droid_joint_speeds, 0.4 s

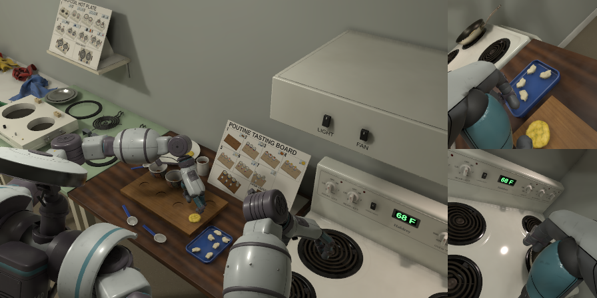R joints 109 122 -55 131 -100 92 -121, 341 -638 328, -1 0 -100, 63 -78 0, 119, tips 21 -14 152, 30 130 154, 6 130 155. L joints 107 20 -82 93 110 -71 -53, 616 -156 88, 1 -1 -100, 52 85 0, 30, tips 24 -23 133, 25 -93 135, 9 -55 92. Torso joints 453. Camera -456 -780 1248, 74 34 -58, 41 -91 -1

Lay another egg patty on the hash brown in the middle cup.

[0.00, 0.00, 0.00, 0.01, 0.00, 0.00, 0.01, 0.00, 0.000, 0.000, 0.000, 0.000, 0.000, 0.000, 0.000, 0.000, 0.000, -0.01, -0.23, 0.04, -0.32, 0.21, -0.56, -0.87, 0.75, 0.000, 0.000, 0.000, 0.000, 0.000, 0.000, 0.000, 0.000, 0.000, 0.001]
